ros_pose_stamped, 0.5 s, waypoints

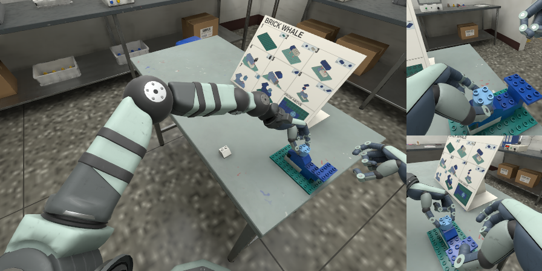R 471 -238 949, 10 71 -70, 99 -13 0, 28, tips 13 11 91, 13 67 91, 5 37 62, -8 34 56. L 539 -152 883, -46 -54 -70, -77 63 2, 17, tips 14 -18 104, 13 -58 105, 5 -38 54, -8 -36 48. Base. Camera 127 23 1333, 62 21 -76, 32 -95 0
right_pose: {position: {x: 0.4705, y: -0.2379, z: 0.9489}, orientation: {x: -0.693, y: -0.607, z: -0.293, w: 0.255}}
right_gripper: {position: 0.0280}
right_thumb: {thumb_x: 0.0130, thumb_y: 0.0115, thumb_z: 0.0905}
right_index: {index_x: 0.0130, index_y: 0.0674, index_z: 0.0912}
right_middle: {middle_x: 0.0053, middle_y: 0.0367, middle_z: 0.0619}
right_ring: {ring_x: -0.0082, ring_y: 0.0337, ring_z: 0.0559}
left_pose: {position: {x: 0.5394, y: -0.1521, z: 0.8832}, orientation: {x: 0.398, y: -0.832, z: 0.159, w: 0.353}}
left_gripper: {position: 0.0169}
left_thumb: {thumb_x: 0.0140, thumb_y: -0.0182, thumb_z: 0.1044}
left_index: {index_x: 0.0129, index_y: -0.0576, index_z: 0.1050}
left_middle: {middle_x: 0.0053, middle_y: -0.0376, middle_z: 0.0540}
left_ring: {ring_x: -0.0084, ring_y: -0.0358, ring_z: 0.0479}
base: {forward: 0.0000, left: 0.0000, turn_left: 0.000}

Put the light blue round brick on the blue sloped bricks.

right_pose: {position: {x: 0.4708, y: -0.2382, z: 0.9494}, orientation: {x: -0.692, y: -0.610, z: -0.292, w: 0.253}}
right_gripper: {position: 0.0285}
right_thumb: {thumb_x: 0.0131, thumb_y: 0.0115, thumb_z: 0.0905}
right_index: {index_x: 0.0120, index_y: 0.0676, index_z: 0.0920}
right_middle: {middle_x: 0.0054, middle_y: 0.0367, middle_z: 0.0620}
right_ring: {ring_x: -0.0082, ring_y: 0.0337, ring_z: 0.0560}
left_pose: {position: {x: 0.5391, y: -0.1516, z: 0.8914}, orientation: {x: 0.399, y: -0.832, z: 0.157, w: 0.353}}
left_gripper: {position: 0.0194}
left_thumb: {thumb_x: 0.0138, thumb_y: -0.0162, thumb_z: 0.1045}
left_index: {index_x: 0.0128, index_y: -0.0589, index_z: 0.1050}
left_middle: {middle_x: 0.0054, middle_y: -0.0376, middle_z: 0.0539}
left_ring: {ring_x: -0.0084, ring_y: -0.0349, ring_z: 0.0487}
base: {forward: 0.0001, left: 0.0001, turn_left: 0.001}
